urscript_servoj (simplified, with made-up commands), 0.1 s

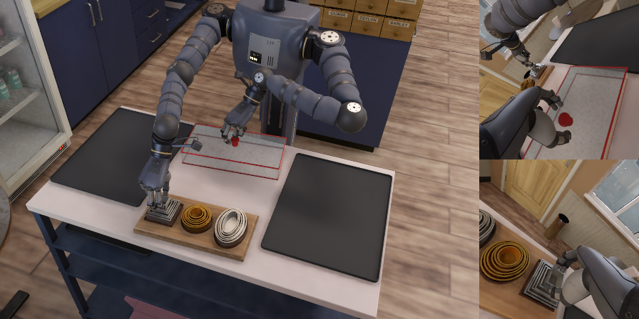R joints 78 -4 -58 31 42 -61 23, 770 -11 84, 0 -1 -100, 99 17 0, 31, tips 15 23 124, 24 68 126, 6 69 125, -10 43 56, -22 42 51. L joints 78 36 -85 135 46 -87 77, 411 42 95, 0 0 -100, -93 36 0, 50, tips 15 -14 125, 24 -79 126, 6 -80 126, -10 -40 66, -21 -39 59. Torso joints 637. Base. Camera 1425 583 1039, -66 -34 -68, -47 88 2
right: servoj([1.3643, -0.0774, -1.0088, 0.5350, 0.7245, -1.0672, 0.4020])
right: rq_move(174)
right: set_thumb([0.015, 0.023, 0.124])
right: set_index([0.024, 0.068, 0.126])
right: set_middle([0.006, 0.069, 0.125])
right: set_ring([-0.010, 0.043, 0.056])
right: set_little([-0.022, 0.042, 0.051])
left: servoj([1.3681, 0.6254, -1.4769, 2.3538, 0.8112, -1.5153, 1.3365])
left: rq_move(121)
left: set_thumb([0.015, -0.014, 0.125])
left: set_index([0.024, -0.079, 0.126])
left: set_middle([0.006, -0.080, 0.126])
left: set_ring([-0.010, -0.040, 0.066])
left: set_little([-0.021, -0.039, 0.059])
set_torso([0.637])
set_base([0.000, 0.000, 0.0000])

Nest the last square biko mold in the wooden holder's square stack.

right: servoj([1.3640, -0.0674, -1.0679, 0.5358, 0.7698, -1.0422, 0.4171])
right: rq_move(212)
right: set_thumb([0.016, 0.037, 0.121])
right: set_index([0.023, 0.060, 0.124])
right: set_middle([0.006, 0.064, 0.123])
right: set_little([-0.021, 0.042, 0.051])
left: servoj([1.3412, 0.6291, -1.5022, 2.3517, 0.7666, -1.4998, 1.3416])
left: rq_move(122)
set_base([0.000, 0.000, 0.0003])
